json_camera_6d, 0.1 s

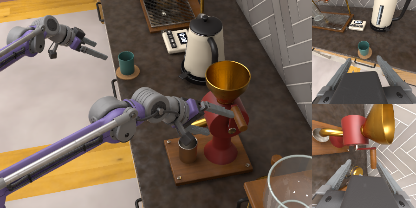R 161 50 1226, 73 20 65, 64 -53 -56, 80. L -209 -194 1682, 63 22 74, 51 60 -62, 80. Camera 1204, -4 -70 -71
{"right": {"position": [0.161, 0.050, 1.226], "rotation": [-0.231, -0.823, 0.519, 0.638, -0.531, -0.557], "gripper": 0.080}, "left": {"position": [-0.209, -0.194, 1.682], "rotation": [0.579, -0.772, -0.263, 0.515, 0.596, -0.616], "gripper": 0.080}}

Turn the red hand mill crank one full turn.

{"right": {"position": [0.193, 0.043, 1.223], "rotation": [-0.302, -0.748, 0.591, 0.577, -0.637, -0.511], "gripper": 0.080}, "left": {"position": [-0.209, -0.194, 1.682], "rotation": [0.581, -0.771, -0.261, 0.515, 0.596, -0.617], "gripper": 0.080}}
